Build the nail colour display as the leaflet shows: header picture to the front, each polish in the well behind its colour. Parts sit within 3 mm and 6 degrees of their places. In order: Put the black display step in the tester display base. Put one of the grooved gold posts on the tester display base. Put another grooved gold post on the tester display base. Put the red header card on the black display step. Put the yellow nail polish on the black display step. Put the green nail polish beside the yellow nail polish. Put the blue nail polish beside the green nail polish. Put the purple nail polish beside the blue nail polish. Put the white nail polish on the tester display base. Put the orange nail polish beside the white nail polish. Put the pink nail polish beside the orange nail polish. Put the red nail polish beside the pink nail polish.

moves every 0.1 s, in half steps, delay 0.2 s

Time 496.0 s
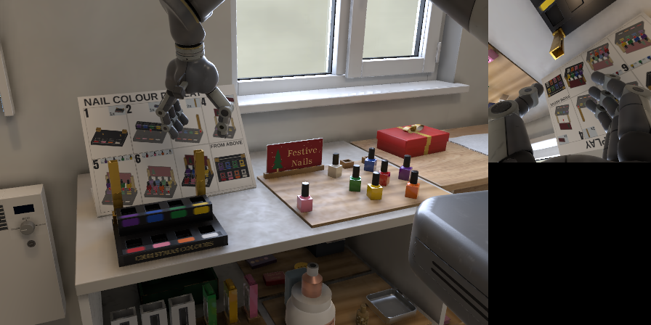C520 R477565489502596528406492533078t500442676i530544678m500543678r470541678e537469398

R587516571489548508500t500512500i500488500m500488500r500490500
R587516568490546510500t500512500i500495500m500495500r500495500
R586518566491546511500t500512500i500495500m500495500r500497500
R587520568492546513500t500512500i500497500m500497500
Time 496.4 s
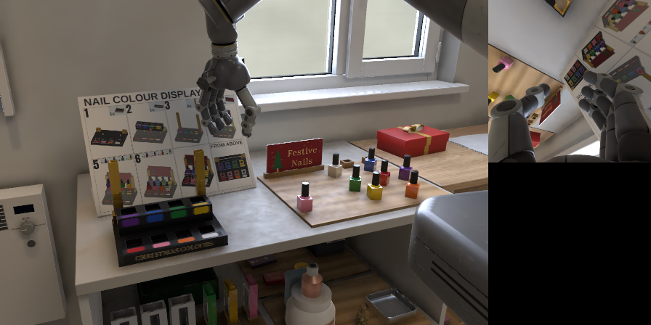C520 R496568504505598517425492565052t500455676i530530678m500530678r470528678e543477411

R587522568492544513500t500512500
R587524568494538512500t500502500r500498500
R582526564497530510500t500510497i500493498m500493498r500493498
R577526560499520506500t500502500i500499500m500499500r500500501
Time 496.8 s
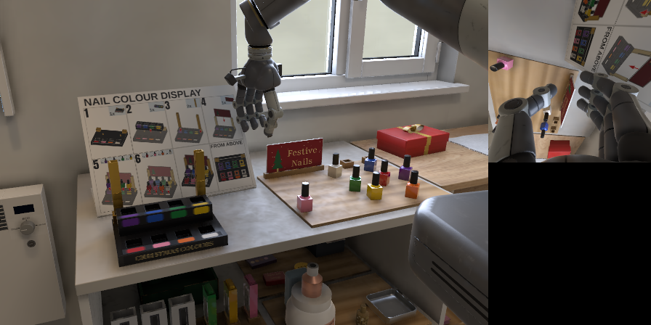C520 R515573519500600509452492587035t500467676i530526678m500526678r470526678e552488423

R560528546500510503500t500510498i500496499m500496499r500497499
R533534526t500500501i500503501m500503501r500503501
R510526510t500503500i500499500m500499500r500499500
R501512502t500498502i500503501m500503501r500502501
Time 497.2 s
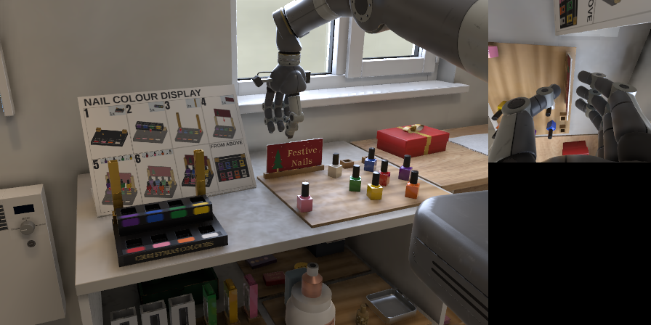C520 R530579530497600508464492593026t500473675i530523677m500523677r470523677e560499431

Rt500499501
Rr500502500
Ri500501500m500501500
hold
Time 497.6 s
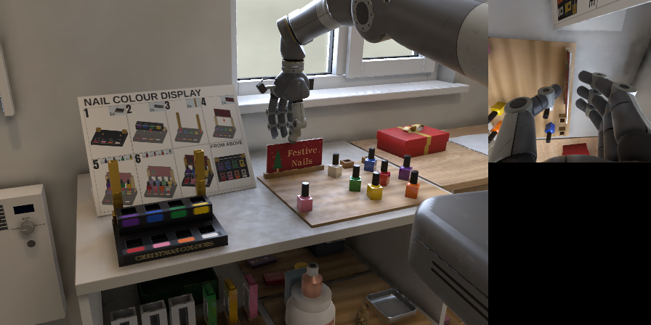C520 R531582531497600508464491593029t500472676i530525678m500525678r470524678e560499431

hold
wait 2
R500520500t500505500i500495500m500495500r500495500
R500540500500502503500
R500550500t500505500i500495500m500495500
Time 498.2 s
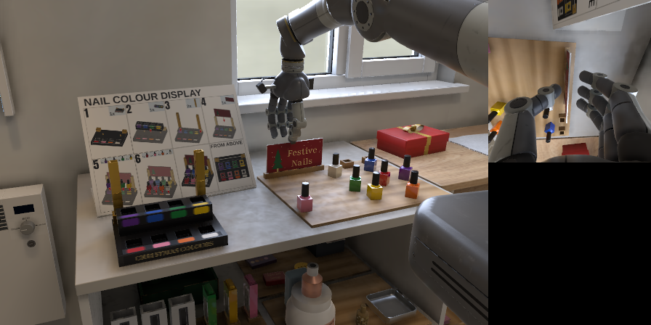C520 R530583531497600508464491593029t500473676i530525678m500525678r470525678e560500432

R500542500t500505500i500495500m500495500r500495500
R499524498t500505500i500495500m500495500r500495500
R500506500t500505500i500495500m500495500
Rt500505500i500495500m500495500r500495500
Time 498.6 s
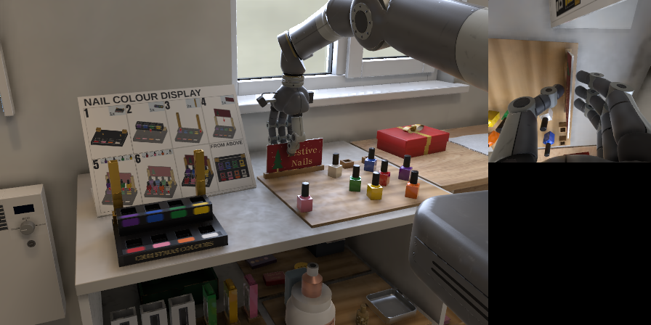C520 R530592531496600508465491593016t500479676i530519678m500519678r470519678e560503432

Rt500505500i500495500m500495500r500495500
Rt500505500i500495500m500495500r500495500
Rt500505500i500495500m500495500r500495500
Rt500505500i500495500m500495500r500495500
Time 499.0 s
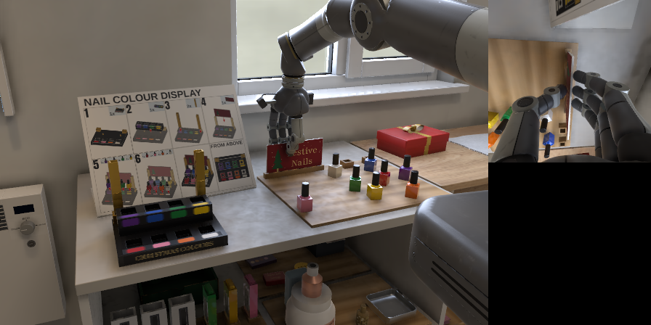C520 R530592531496600508465491593005t500484676i530513678m500513678r470513678e560503432

Rt500505500i500495500m500495500r500495500
Rt500504498i500498499m500497499r500498499
R500498500t500514493i500493496m500492496r500493497
R500484500t500524487i500488494m500488494r500488494
